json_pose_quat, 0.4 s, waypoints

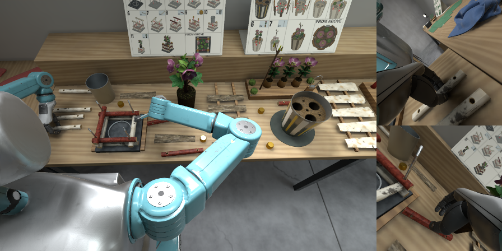R 495 -180 68, 4 0 -100, 100 8 4, 27, tips 15 26 124, 21 68 125, 4 68 125. L 465 306 16, -4 0 -100, 100 3 -4, 16, tips 15 -31 124, 21 -62 125, 4 -62 125. Base. Camera 2 -293 787, 51 -1 -86, -2 -100 -1
{"right": {"position": [0.495, -0.180, 0.068], "rotation": [0.015, 0.679, 0.734, 0.013], "gripper": 0.027, "thumb": [0.015, 0.026, 0.124], "index": [0.021, 0.068, 0.125], "middle": [0.004, 0.068, 0.125]}, "left": {"position": [0.465, 0.306, 0.016], "rotation": [0.013, -0.695, -0.719, 0.016], "gripper": 0.016, "thumb": [0.015, -0.031, 0.124], "index": [0.021, -0.062, 0.125], "middle": [0.004, -0.062, 0.125]}, "base": [0.000, 0.000, 0.000]}

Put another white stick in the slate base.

{"right": {"position": [0.499, -0.185, 0.036], "rotation": [0.011, 0.627, 0.779, 0.015], "thumb": [0.015, 0.027, 0.124], "index": [0.021, 0.067, 0.126], "middle": [0.004, 0.066, 0.125]}, "left": {"position": [0.465, 0.306, 0.015], "rotation": [0.013, -0.695, -0.719, 0.017], "gripper": 0.001, "thumb": [0.016, -0.041, 0.121], "index": [0.020, -0.057, 0.124], "middle": [0.004, -0.059, 0.124]}}
